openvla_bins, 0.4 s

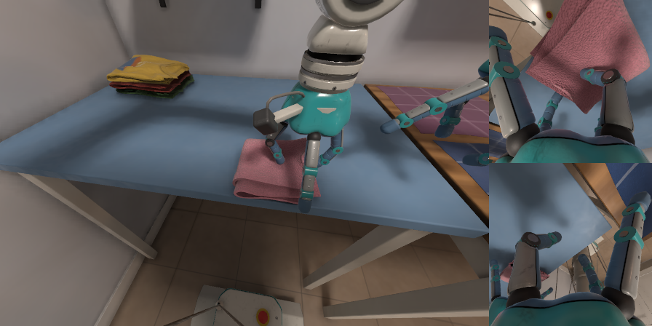R 290 -27 219, -1 69 72, -17 71 -68, 41, tips 0 -27 123, 92 0 112, 0 27 123, -96 0 108. L 92 -5 280, 0 69 72, -99 -12 11, 42, tips 0 28 123, 95 0 110, 0 -27 123, -91 0 113. Base. Head 9 46. Camera 1030, 0 -70 -72

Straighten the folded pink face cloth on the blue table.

128 128 128 128 128 128 82 128 128 128 128 128 128 128 128 128 128 128 128 135 128 127 128 128 128 52 128 123 126 126 128 130 128 136 125 130 128 129 128 128 128 128 128
